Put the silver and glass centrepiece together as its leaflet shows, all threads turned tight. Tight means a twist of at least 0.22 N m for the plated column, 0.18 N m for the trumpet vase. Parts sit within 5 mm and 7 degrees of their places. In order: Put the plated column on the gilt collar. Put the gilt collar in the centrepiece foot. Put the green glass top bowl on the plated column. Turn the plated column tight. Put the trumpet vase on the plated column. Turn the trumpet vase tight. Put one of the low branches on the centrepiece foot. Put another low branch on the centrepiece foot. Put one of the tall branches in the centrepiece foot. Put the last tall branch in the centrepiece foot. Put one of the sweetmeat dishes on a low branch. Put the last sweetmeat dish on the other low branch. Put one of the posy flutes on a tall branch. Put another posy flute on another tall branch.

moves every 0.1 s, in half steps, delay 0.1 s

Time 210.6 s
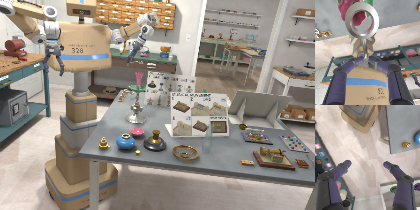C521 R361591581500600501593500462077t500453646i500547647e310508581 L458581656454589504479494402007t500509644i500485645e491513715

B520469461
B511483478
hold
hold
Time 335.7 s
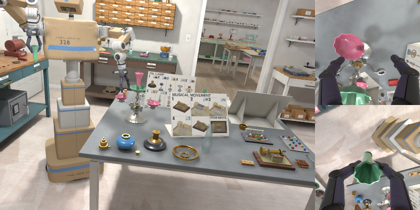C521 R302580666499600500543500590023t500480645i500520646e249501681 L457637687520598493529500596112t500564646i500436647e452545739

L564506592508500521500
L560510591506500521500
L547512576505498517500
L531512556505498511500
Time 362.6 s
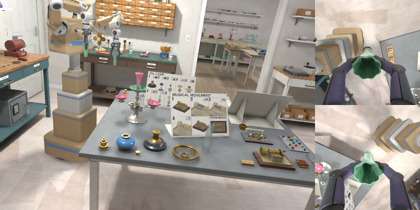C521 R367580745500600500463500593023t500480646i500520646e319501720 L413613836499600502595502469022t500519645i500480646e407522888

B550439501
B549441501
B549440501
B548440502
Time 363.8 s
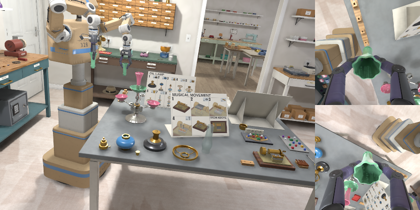C521 R401580659500600500462500593023t500480646i500520646e354501634 L446613750499600502595502470022t500519645i500480646e440522802

B535457501
B533459501
B531462501
B528465501
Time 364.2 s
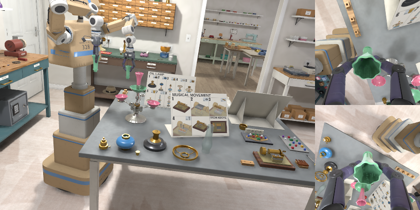C521 R410580638500600500462500593023t500480646i500520646e363501612 L455613729499600502595502470022t500519645i500480646e449522780

B525468501
B523472501
B520476500
B517480500
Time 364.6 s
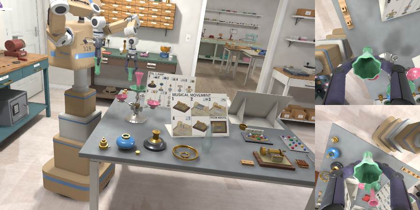C521 R416580623500600500462500592023t500480646i500520646e370501596 L461613714499600502596502471022t500519645i500480646e455522765

B514483500
B510487500
B507491500
B504495501
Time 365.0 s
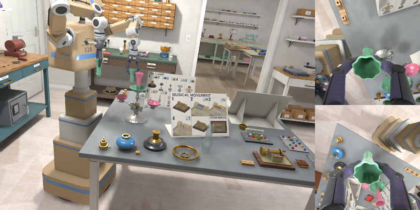C521 R419580615499600500462500592023t500480646i500520646e373501587 L464613706498600502596502471022t500519645i500480646e459522756

hold
hold
hold
hold
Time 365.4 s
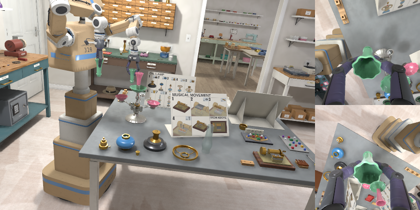C521 R420580614500600500462500592023t500480646i500520646e374501585 L465613706499600502596502471022t500519645i500480646e459522754

hold
L522504489
L548512478
L571520465
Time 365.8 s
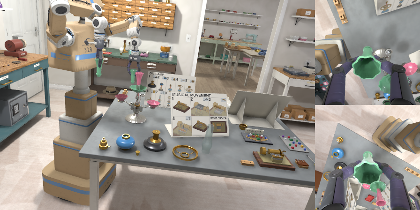C521 R420580614500600500462500592023t500480646i500520646e374501585 L468614704498600502596502471022t500519645i500480646e459522753

L584522459
L585526454i500524489
L573524458497498497500
L539520463
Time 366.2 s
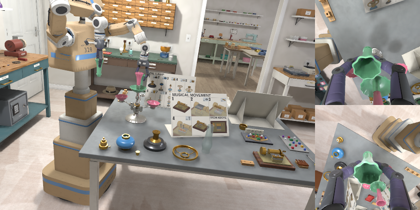C521 R420580614500600500462500592023t500480646i500520646e374501585 L485619695497600503596503471022t500519645i500481646e457529740

L509518472
L492514481
L492510488
hold
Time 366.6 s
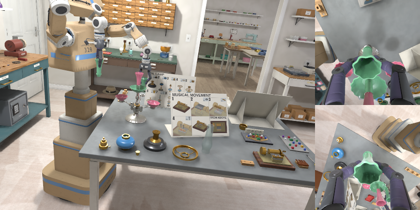C521 R420580614500600500462500592023t500480646i500520646e374501585 L487623689498600502596502472022t500519646i500481646e454536731

hold
hold
hold
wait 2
L496498507
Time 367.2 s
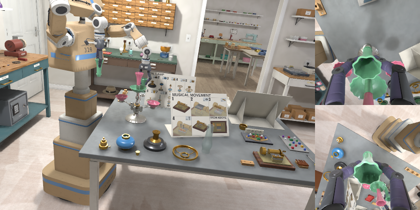C521 R420580614499600500462500592023t500480646i500520646e374501585 L487624689499600501596501471022t500519646i500481646e454536730

hold
hold
hold
L497508505498500501500
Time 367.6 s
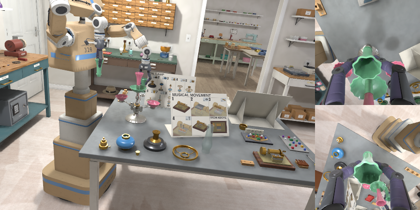C521 R420580614500600500462500592023t500480646i500520646e374501585 L487624689499600501596501472022t500519646i500481646e454536730

L498520507494500500500
L498520507494500500500
L498514507
Rt500516493i500479493 L499510502498500501500
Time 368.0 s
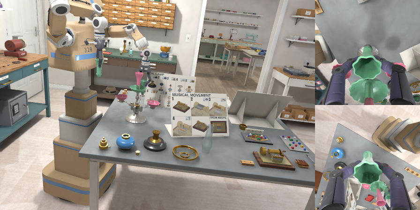C521 R420580614500600500462500592023t500480646i500520646e374501585 L487628690499600498596501471022t500519646i500481646e456538733

L497508503
L497508503
L497508503
Ri500477491 L497508503
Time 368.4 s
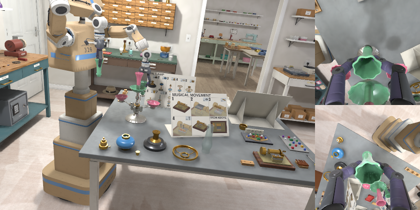C521 R420580614500600500462500592023t500481645i500521647e374501585 L487630689498600498596501471022t500519646i500481646e457540733

L497508503
hold
L497500503
hold
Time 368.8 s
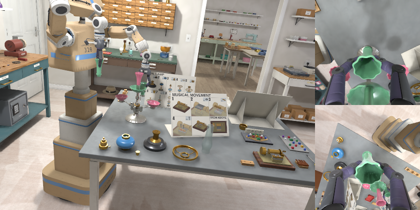C521 R420580614500600500462500592023t500481645i500521647e374501585 L487632689499600498596501471022t500519646i500481646e457541733

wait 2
L496496501
hold
L497498503
hold
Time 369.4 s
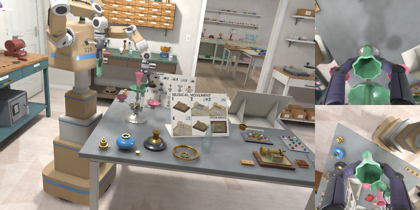C521 R420580614499600500462500592023t500481645i500521647e374501585 L487632689499600498596501471022t500519646i500481646e456541732

hold
hold
R517512510500490500500 L497500503500502500500t500492497i500512496
R538528516500480500500 Lt500499500i500501500
R557542523501472502500 Lt500502500i500498500
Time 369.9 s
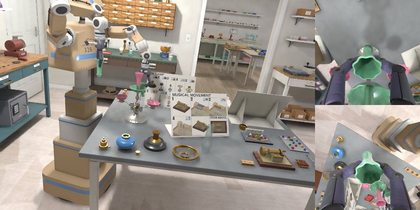C521 R421581615500600500459500591023t500481645i500521647e376501586 L487632689499600498596501471022t500519646i500481646e456541732

R569550528502466501500 L499498504t500504500i500496500
R575556530502460499500 Lt500511500i500490500
R575558528502460499500 Lt500523500i500478500
R575558528502460499500 L497490503
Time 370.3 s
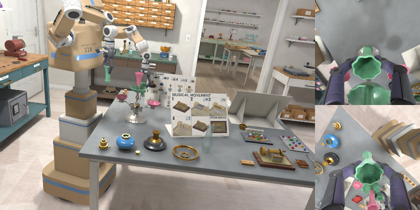C521 R435592620497600501439498579023t500481645i500521647e391505592 L488632689498600498596501471033t500525646i500475646e456541732

R574556531504462499500 L497482503
R575556530503462497500 L497472505500498500500
R577556529503460497500 L497466505i500498500
R577556528503460497500t500514495e566564556 L495452506
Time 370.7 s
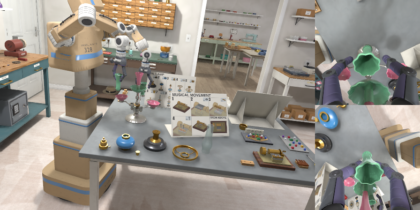C521 R451605625496600502420495559023t500481645i500521647e406513602 L488629689499600498596501471071t500544646i500457646e456539733

R572556527501462498500e561572557 L495442510
R565552529501466498500e554574563 L485438534
R553544530501472498500 L474442560
R532532530501484498500 L463448582
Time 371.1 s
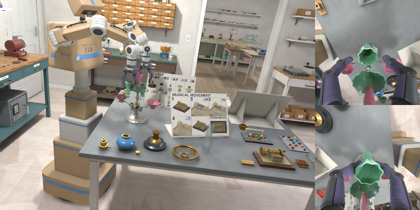C521 R467617631495600503407494535023t500481645i500521647e419526615 L487618691499600498596500471072t500545646i500456646e457531737

R517522528 L459452593502500499500e514454598
R506512521 L457456596e505456594
R500506513 L457458594
R497502505 L458458591
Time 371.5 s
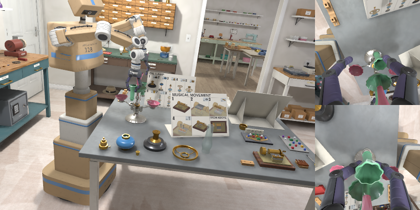C521 R472623637495600503404494528023t500481645i500521647e422533622 L479608709501600498596499472072t500545646i500456646e459520759

L459456593
L459456593504500501500e470460582
L457456594e461458580
L455454595e458470585
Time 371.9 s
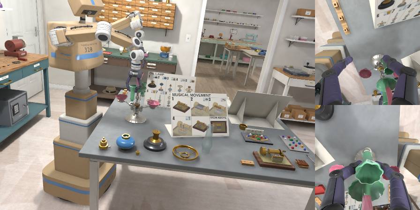C521 R472623637496600503404495528023t500481645i500521647e423533622 L471600728501600498596499471072t500545646i500456646e455513779

Ri500476490 L457456590e455478582
L466464575e456478563
L474474553e464484542
L485486527e484494517
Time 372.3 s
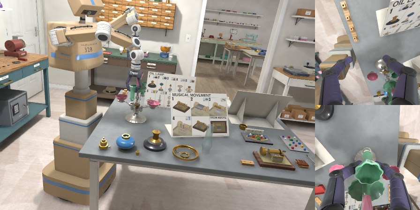C521 R472623637496600503404495529023t500481645i500521646e423533622 L463591746501600499596498471072t500545646i500456646e445507797

L492494509e498500501
R498498499 L496496499502500501500
hold
hold
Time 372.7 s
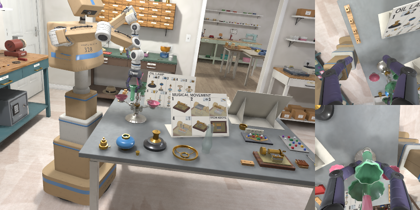C521 R472623637496600503404495529023t500481645i500521646e423533623 L461590750500600500596500471072t500545646i500456646e443507800

hold
hold
R495496497 L497498497
R494496495 L498498492
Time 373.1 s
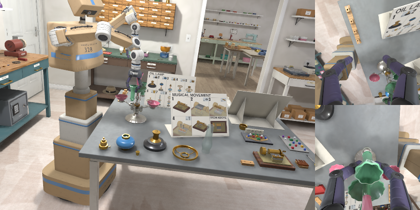C521 R472623638496600503404495529023t500481645i500521646e423533623 L461590750500600500596500471072t500545646i500456646e443507800

R494498495
R495498497
L496496499
hold
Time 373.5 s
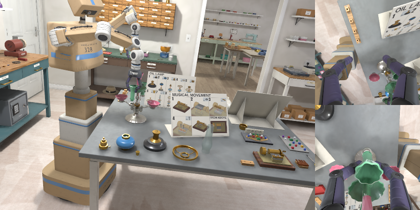C521 R472623637496600503404495528023t500481645i500521646e423533622 L461590749500600500596500471072t500545646i500456646e443506799

R495500497502500499500
R492512494505500496500
R491520492507500494500
R492518494
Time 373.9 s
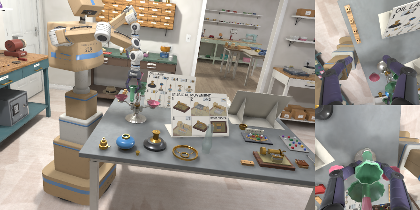C521 R472625637497600505404496528023t500481645i500521646e422534620 L461590749500600500596500471072t500545646i500456646e443506799

R493514498503500497500
R496510499
R496508501
R498508501
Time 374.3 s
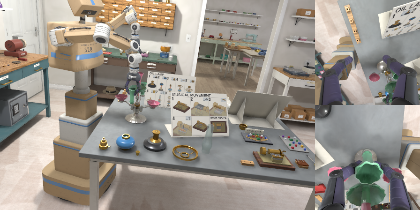C521 R471629636499600507404497528023t500481645i500521646e422536616 L461590749500600500596500471072t500545646i500456646e443506799

R496508501
R496510499
R496508499
hold
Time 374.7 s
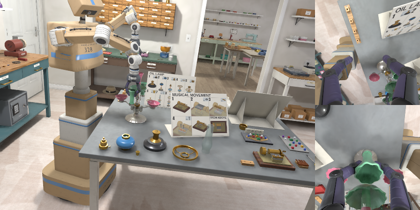C521 R471631636499600507404497528023t500481645i500521646e422537617 L461590749500600500596500471072t500545646i500456646e443506799

hold
R498498499500502500500t500513495i500479491
Rt500506498i500490497
R496498499t500499500i500501500
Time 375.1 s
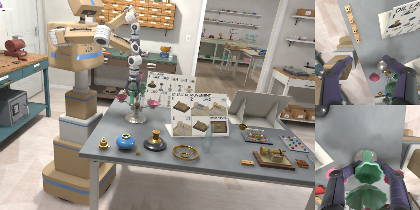C521 R471632636499600507404497529023t500481645i500521646e422538617 L461590749500600500596500471072t500545646i500456646e443506799

Rt500497500i500502500
Rt500496500i500504500
Rt500487500i500512500
R498490499t500478501i500521500
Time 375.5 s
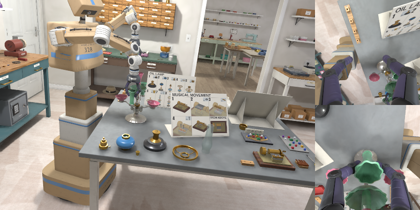C521 R471632636499600507404497529032t500477645i500524647e422538617 L461590749500600500596500471072t500545646i500456646e443506799

R497482497
R497474497500498500500
R495468497i500504500
R495454497
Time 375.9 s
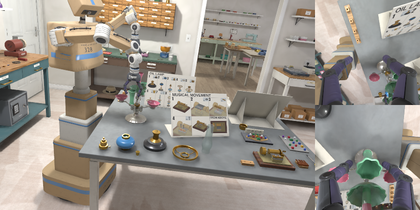C521 R472628636499600507404497529071t500456646i500543647e422536617 L461590749500600500596500471072t500545646i500456646e443506799

R493442496
R481432499
R464426504
R446424509
